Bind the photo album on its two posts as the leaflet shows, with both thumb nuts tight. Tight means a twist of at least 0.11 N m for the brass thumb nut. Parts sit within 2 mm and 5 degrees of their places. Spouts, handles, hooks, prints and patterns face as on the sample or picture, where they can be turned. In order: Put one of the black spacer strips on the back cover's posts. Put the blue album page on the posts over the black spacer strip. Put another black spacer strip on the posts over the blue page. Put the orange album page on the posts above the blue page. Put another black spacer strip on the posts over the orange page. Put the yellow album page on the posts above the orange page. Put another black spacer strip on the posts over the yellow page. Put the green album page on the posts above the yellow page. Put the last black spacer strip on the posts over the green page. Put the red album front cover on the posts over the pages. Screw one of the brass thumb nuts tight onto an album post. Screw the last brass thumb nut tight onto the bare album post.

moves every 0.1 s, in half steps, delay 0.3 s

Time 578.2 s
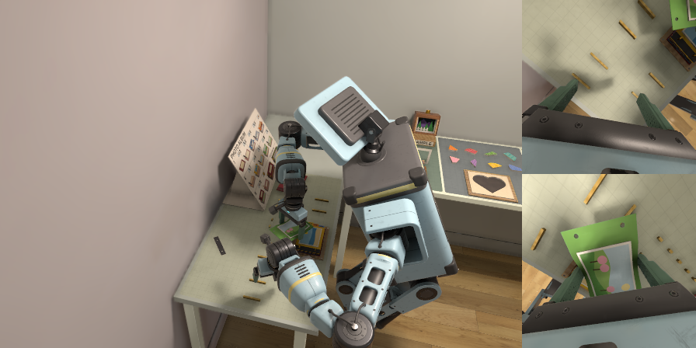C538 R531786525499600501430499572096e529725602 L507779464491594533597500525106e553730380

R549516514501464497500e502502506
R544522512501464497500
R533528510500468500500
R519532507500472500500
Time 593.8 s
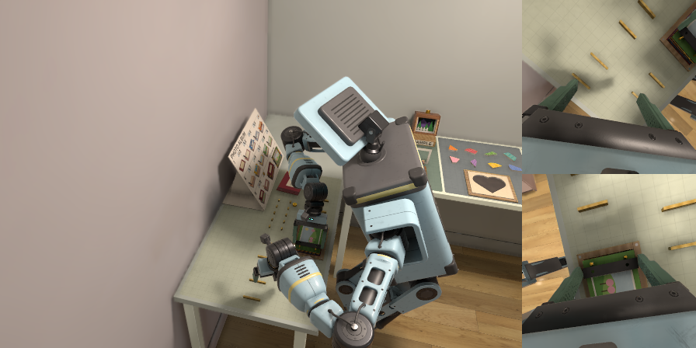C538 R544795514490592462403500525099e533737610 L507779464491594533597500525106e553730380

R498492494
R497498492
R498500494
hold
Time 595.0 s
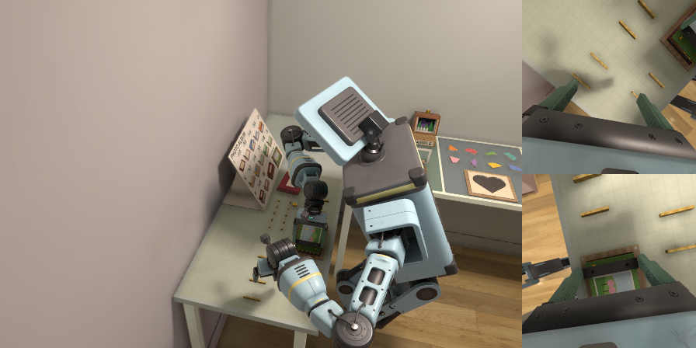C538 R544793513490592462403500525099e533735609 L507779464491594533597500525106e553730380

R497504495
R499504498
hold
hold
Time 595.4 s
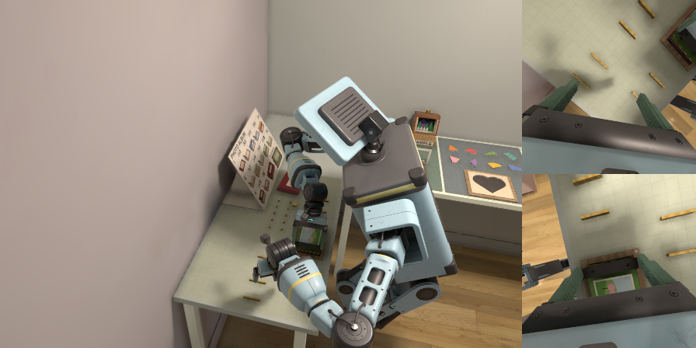C538 R543794511490592462403499525099e532736607 L507779464491594533597500525106e553730380

hold
R500502500
R500504500499500498500
R500506500
R501508502
R500508500
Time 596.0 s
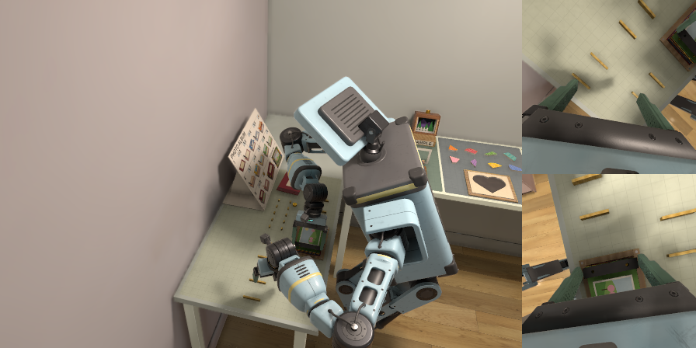C538 R543794511490592462403499525099e532737607 L507779464491594533597500525106e553730380

R500508500
R502508499
R500508500
R500508500
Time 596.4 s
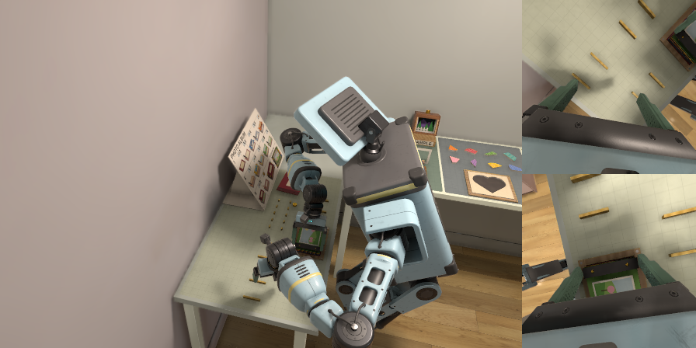C538 R543796511490592462403500525099e532738607 L507779464491594533597500525106e553730380

R500508500
hold
hold
hold
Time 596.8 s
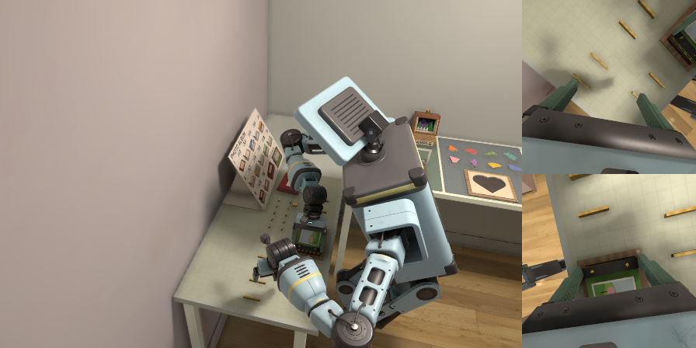C538 R543797511490592462403500525099e533739607 L507779464491594533597500525106e553730380

R500500500500500500500
hold
hold
hold
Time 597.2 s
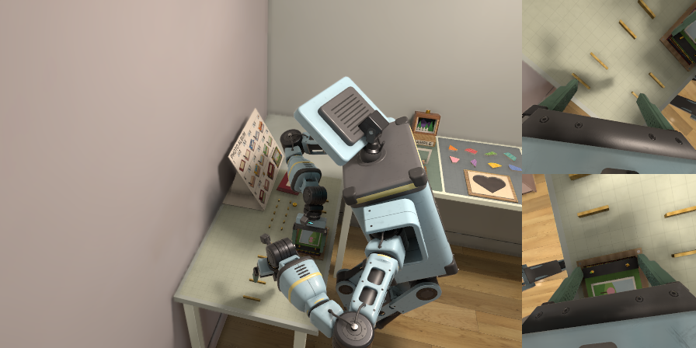C538 R543797511490592462403500525099e533739607 L507779464491594533597500525106e553730380

R500502500500500500508
hold
R500500500
hold
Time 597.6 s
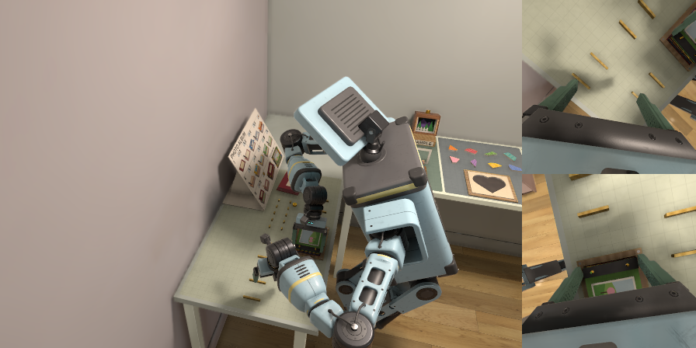C538 R543797511490592462403500525099e533739607 L507779464491594533597500525106e553730380

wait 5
R500494500
R499486503502500499503
R497470507503500498500
R493456514503502498500
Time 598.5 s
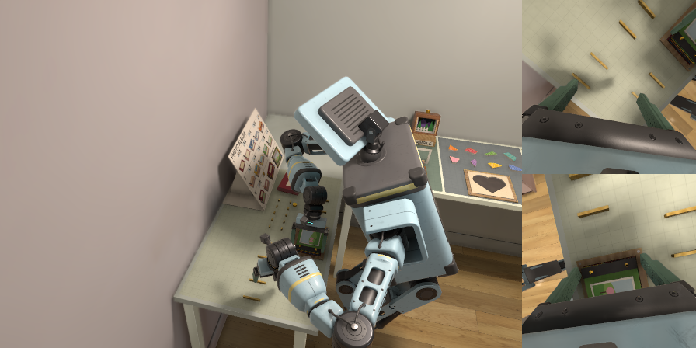C538 R543797511490592462403500525107e533739607 L507779464491594533597500525106e553730380

R480454539506502498500
R468460565508502497500
R459470584509504496500e530456573
R456482595509504496500e541464576
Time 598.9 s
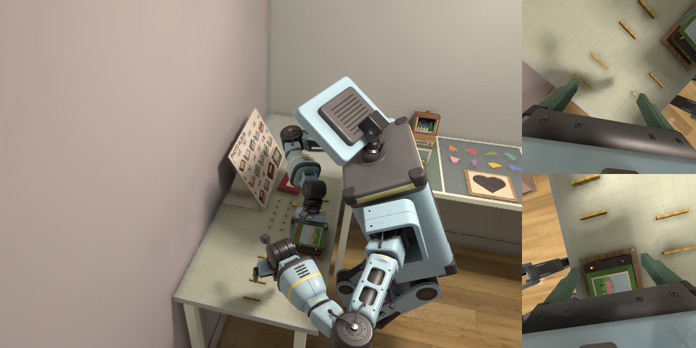C538 R542790513491593464403500526110e532735608 L507779464491594533597500525106e553730380

R457492599511502498500e549472576
R458496601511502498500e551478569
R463498602511504495500e554486565
R471498607511504495500e558488560
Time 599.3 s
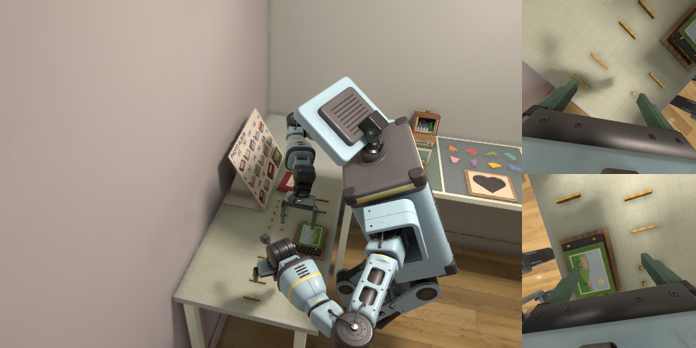C538 R532784535492596472404500528110e541725627 L507779464491594533597500525106e553730380

R481498607511504498500e563484562
R488498607511504498500
R498498608511504495500
R504496609511504495500
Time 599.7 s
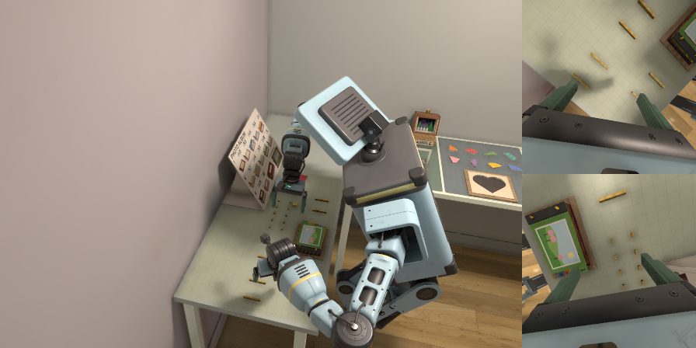C538 R525784558494598479405500531110e554721642 L507779464491594533597500525106e553730380

R512498608511504495500
R519498607511502498500e584492541
R526498607511502498500e584490534
R529500605511504495500
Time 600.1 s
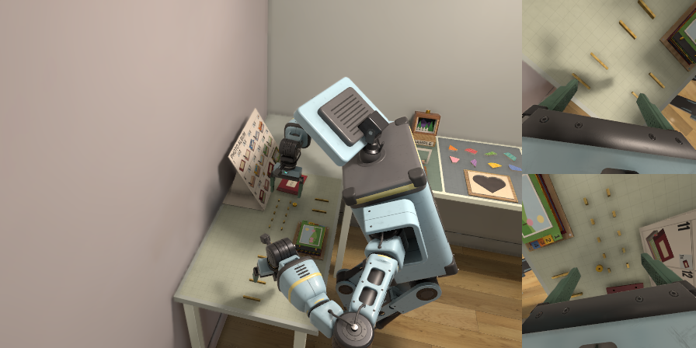C538 R526783582496599487406501534110e571721653 L507779464491594533597500525106e553731380

R530510602511504495500
R525518595509504496500
R521532574509504496500
R512540549508502497500
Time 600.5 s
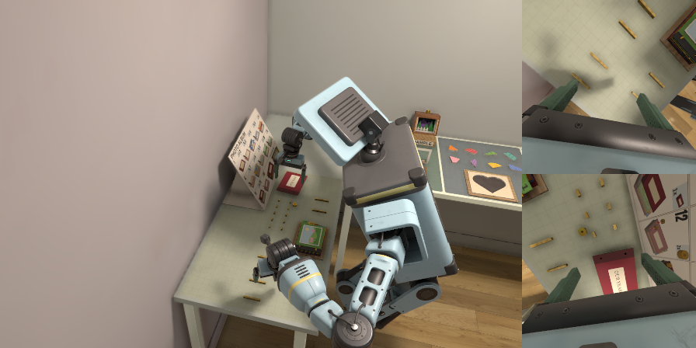C538 R531784604498600495407500536110e589720659 L507779464491594533597500525106e553731380

R506536525
R504526509503500498500
R501516502
R499510498
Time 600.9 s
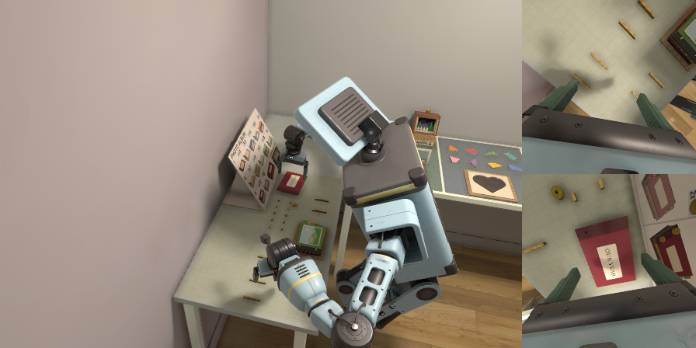C538 R535791616500600499407501537110e597722661 L507779464491594533597500525106e553731380

hold
hold
hold
hold
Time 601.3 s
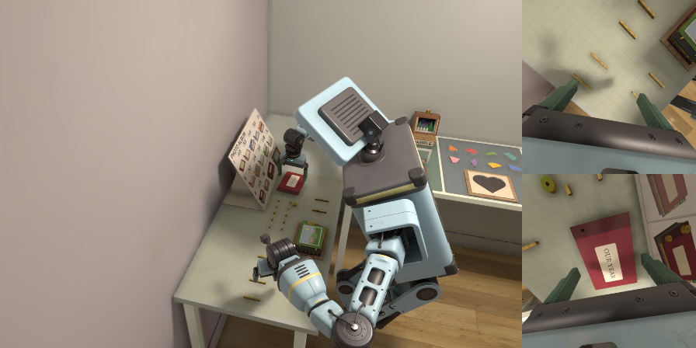C538 R535794616501600501407501537110e596723661 L507779464491594533597500525106e553731380

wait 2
R500514496499500503500
R499526491
R499532491
R498532497498500501500
R499526498
R500518500
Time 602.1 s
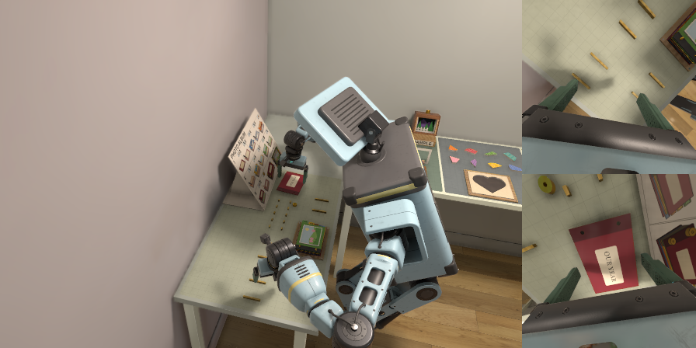C538 R535797615500600500407500537110e595724660 L507779464491594533597500525106e553731380

R500508500
hold
hold
R500500500500500500493
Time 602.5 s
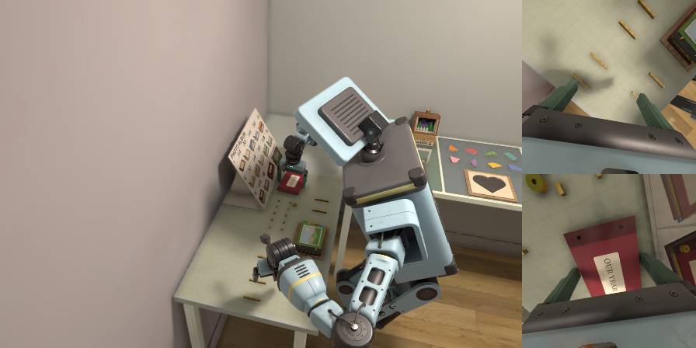C538 R534802615499600499407500537110e594725660 L507779464491594533597500525106e553731380

hold
hold
hold
hold
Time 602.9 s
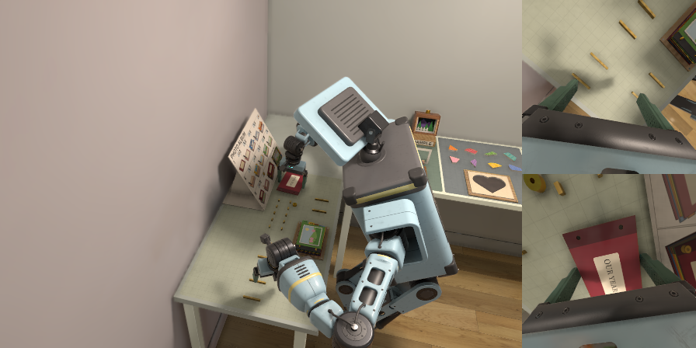C538 R534802615499600499407500537104e594725660 L507779464491594533597500525106e553731380

hold
R500494500
R502484499
R500468496500498500500
R497454488e498482501
R489448464500498500500
R480452439500498500500
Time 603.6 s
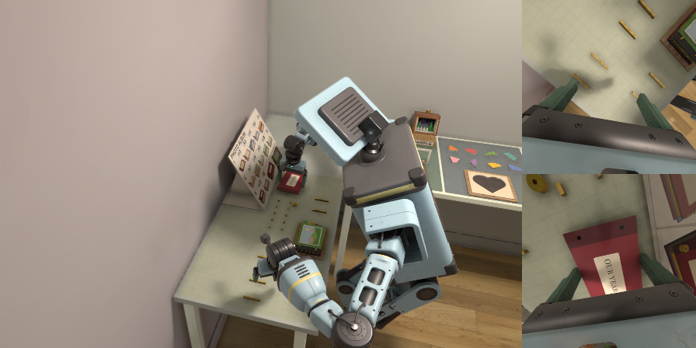C538 R535800615500600499407500537104e595724660 L507779464491594533597500525106e553731380

R474464419500498500500
R471476407500496500500
R474486400e401490461
R479490397500498500500e400488452
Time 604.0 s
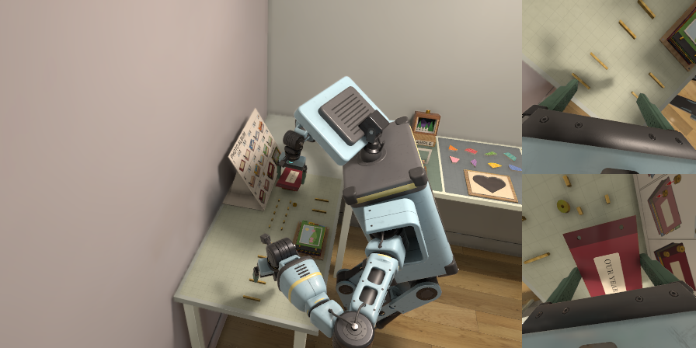C538 R532789605499600500407499535104e584721658 L507779464491594533597500525106e553730380

R488490396500496500500
R498490397
R511492398500496500500
R521492399
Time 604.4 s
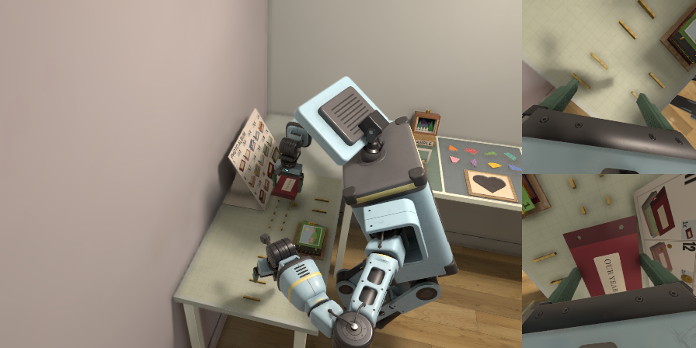C538 R527787586499600500406499534104e568720651 L507779464491594533597500525106e553730380

R532492401499496498500e432494434
R541492405e436492427
R549494407498496501500
R554496411
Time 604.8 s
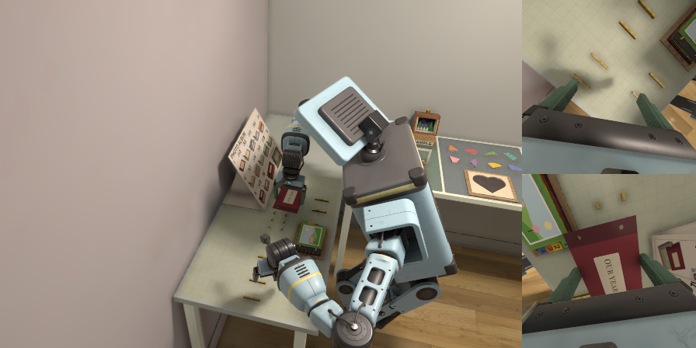C538 R530784561499600500405499531104e546719634 L507779464491594533597500525106e553730380

R554506418499498498500
R549518424499498498500
R537532443500496500500
R524540463
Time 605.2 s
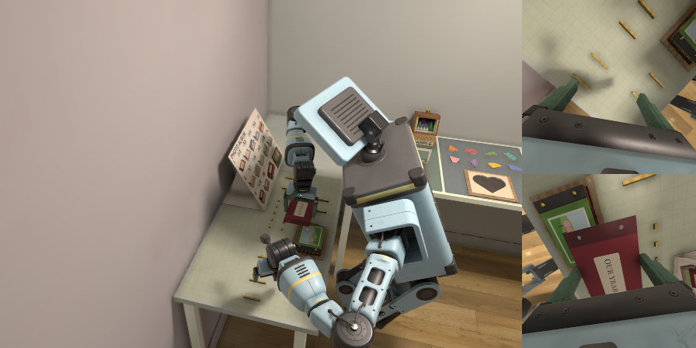C538 R541783541499600500404499529104e534720616 L507779464491594533597500525106e553730380

R511534484
R502524496e498510494
R500516500
R500508500
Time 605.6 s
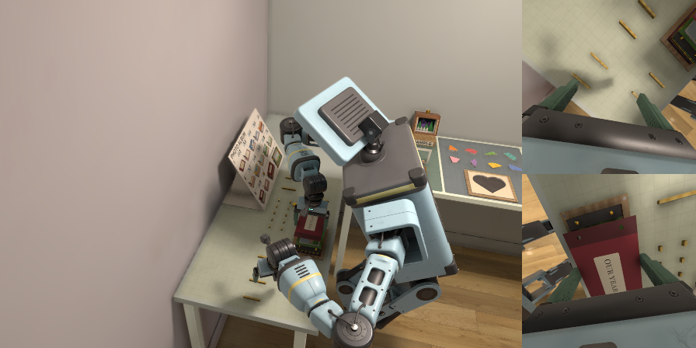C538 R548790530500600500404500527104e530726605 L507779464491594533597500525106e553730380

hold
R500500500
hold
hold
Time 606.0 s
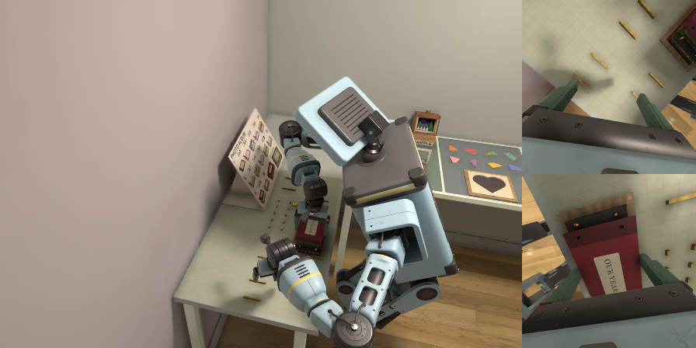C538 R548793530500600500404500527104e530727605 L507779464491594533597500525106e553731380

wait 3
R499502487
R497504476499498498500
R498508478
R499510487
hold
hold
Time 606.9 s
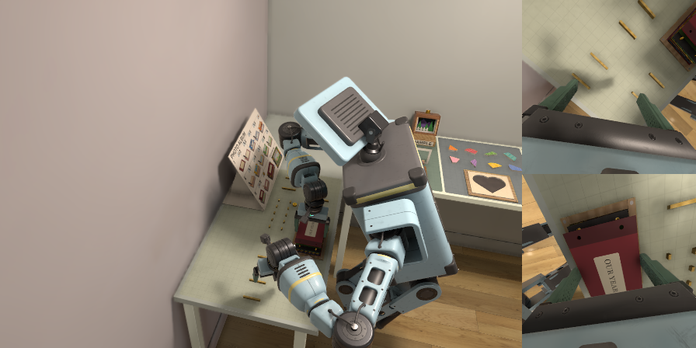C538 R548794527500600499404500526104e529727602 L507779464491594533597500525106e553731380

hold
R500502500
R500504500502500499500
R500506500
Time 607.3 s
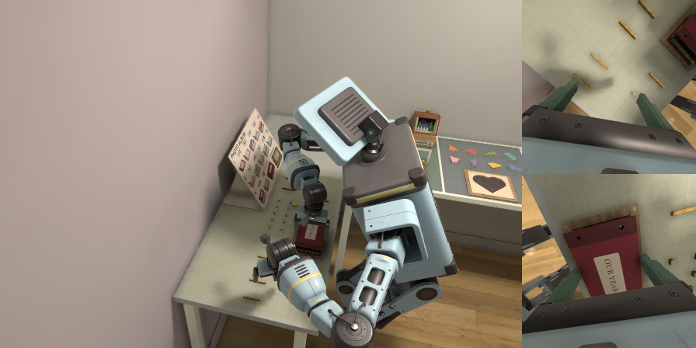C538 R548795526501600499403501526104e529728601 L507779464491594533597500525106e553731380

R500506500
R500506500
R500506500
R500506500
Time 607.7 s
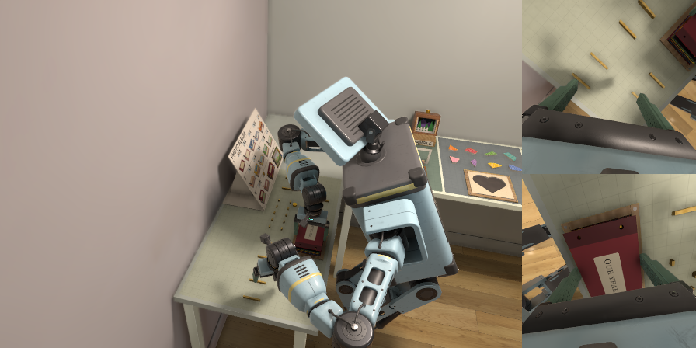C538 R548796526501600500403501526104e529729600 L507779464491594533597500525106e553731380

R500506500
R500506500
R502506499
hold
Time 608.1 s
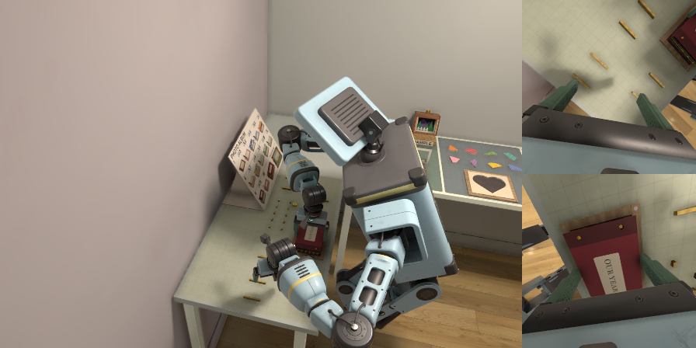C538 R548798526501600500403501526104e529730600 L507779464491594533597500525106e553731380

R500502500
hold
hold
hold
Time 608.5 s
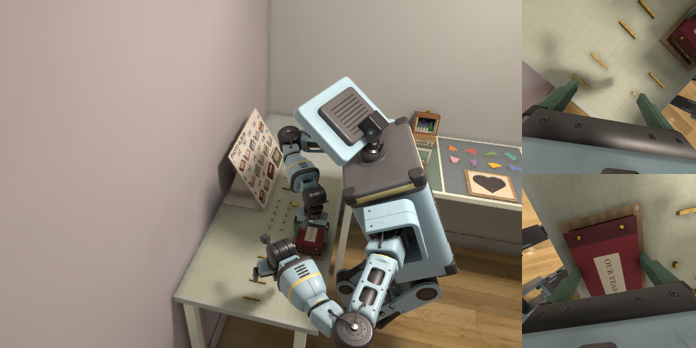C538 R548798526501600500403501526104e529730600 L507779464491594533597500525106e553731380

hold
hold
R500500500500500500506
hold
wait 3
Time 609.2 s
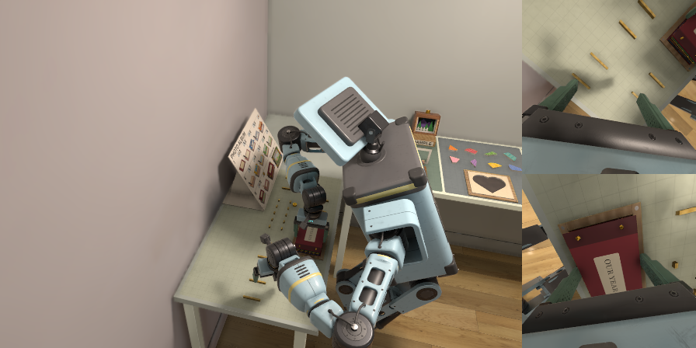C538 R548798526501600500403501526110e529730600 L507779464491594533597500525106e553731380

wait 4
R500492500
R501482502
R499464506500496500500
R496452517500492500500
R490450547500488500500
R483458577500484500460e532460587
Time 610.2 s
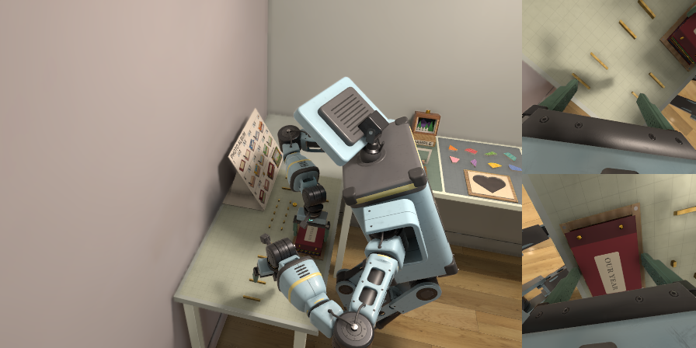C538 R548796526501600500403501526110e529729600 L507779464491594533597500525106e553731380

R479474597500482500460e547468607
R477486605500480500460e561478610
R478494607500480500460
R476498608500482500460
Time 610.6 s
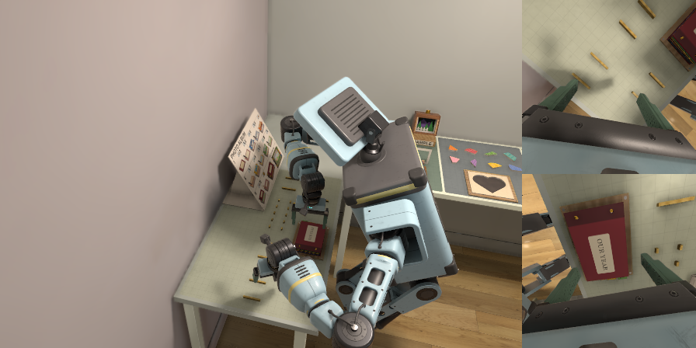C538 R545786538500600500401500516095e535720618 L507779464491594533597500525106e553730380

R477500609500482500473
R477498609500480500500
R479498608501480502500e595490570
R480500610503480501500
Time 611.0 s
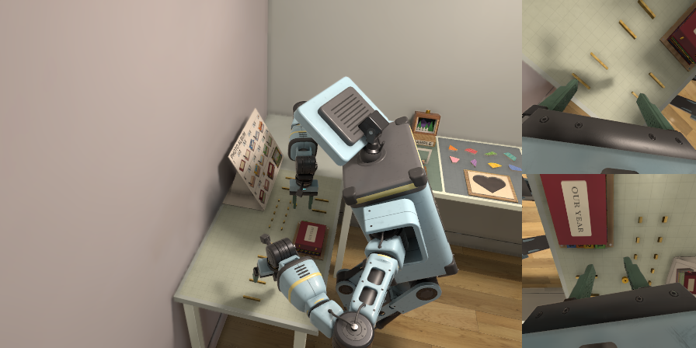C538 R540785562501600499400501501037e553719641 L507779464491594533597500525106e553730380

R485500610502480499500
R489498612500480500500
R491498612501480502500
R493500611501480502500
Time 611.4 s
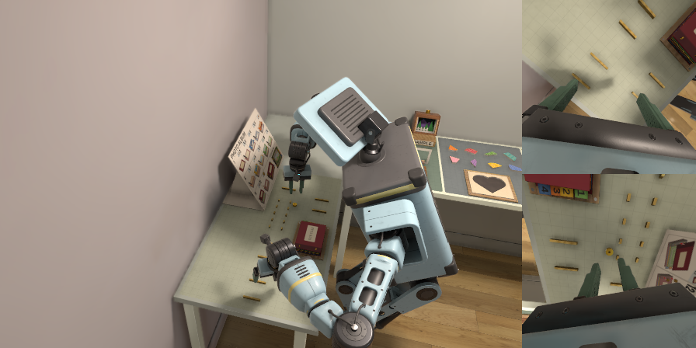C538 R535784585501600500401501486032e574719654 L507779464491594533597500525106e553731380

R497500611500480500500e580502518
R500498612502480499500e572500513
R504498609503480501500e565502508
R508500609501480502500
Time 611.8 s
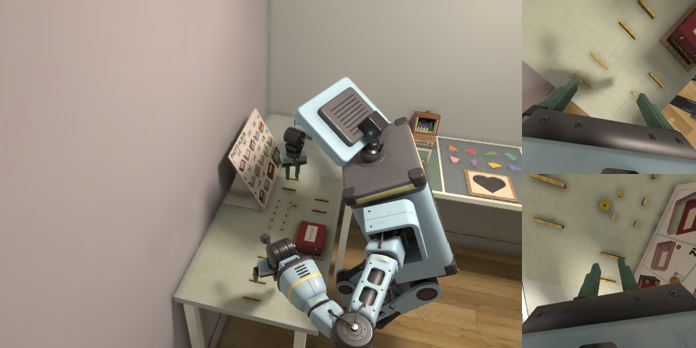C538 R533784610500600499404500472032e594720660 L507779464491594533597500525106e553730380

R511498609500480500500
R516498611500480500500
R520498609501480502500
R523500606503480501500
